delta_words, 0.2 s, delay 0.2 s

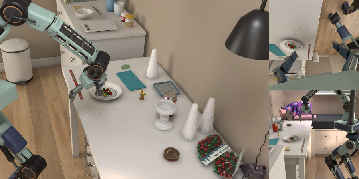R -173 848 1211, -28 85 45, -77 9 -64, 138. Camera 995, 4 56 83, 100 -6 0

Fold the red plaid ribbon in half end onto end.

R left 20 down 38 away 84 tipaway 10 cw 9 tipleft 8 close 8
